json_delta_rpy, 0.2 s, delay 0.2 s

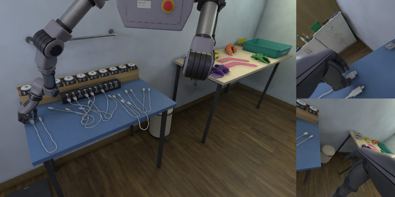R 190 -250 205, 0 0 -100, 100 0 0, 96, tips 15 -12 123, 26 105 124, 5 106 125, -16 106 122, -40 102 103. L -112 673 27, 1 -1 -100, 74 -67 1, 23, tips 15 -28 124, 22 -66 126, 5 -66 125, -11 -40 66, -27 -37 59. Base. Camera -812 -65 695, 84 8 -54, 12 -99 4

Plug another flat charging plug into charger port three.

{"left": {"position": {"x": 0.4, "y": 0.2, "z": -2.1}, "grip": 0.14, "thumb": {"thumb_x": -0.1, "thumb_y": -3.9, "thumb_z": 0.0}, "index": {"index_x": -1.0, "index_y": 4.0, "index_z": 0.0}, "middle": {"middle_x": 0.0, "middle_y": 4.0, "middle_z": 0.0}}}
